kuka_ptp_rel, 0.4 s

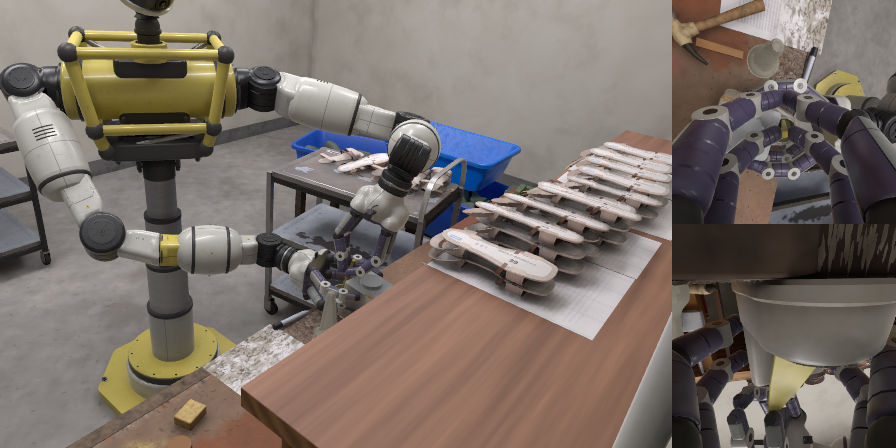R joints 45 -18 -91 67 -45 -46 4, 659 518 85, 76 65 -5, -65 76 0, 107, tips 29 -67 234, 29 66 234, -29 65 235, -29 -67 235. L joints 66 64 -59 98 -79 91 -102, 665 469 187, -3 -37 -93, -70 -65 29, 0, tips 29 9 234, 29 -14 234, -29 -14 235, -29 16 235. Torso joints 607. Camera 1826 -15 952, -83 31 -46, 31 95 7

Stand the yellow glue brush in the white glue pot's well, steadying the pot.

R: GRIP(92.2)
L: PTP_REL {A1 0.02, A2 -0.05, A3 -0.02, A4 -0.06, A5 -0.03, A6 0.02, A7 0.00}
L: GRIP(7.1)
L: SET_thumb({thumb_x 0.0, thumb_y 11.8, thumb_z 1.2})
L: SET_index({index_x 0.0, index_y -9.2, index_z 2.0})
L: SET_middle({middle_x 0.0, middle_y -9.6, middle_z 0.9})
L: SET_ring({ring_x 0.0, ring_y 8.5, ring_z 1.2})
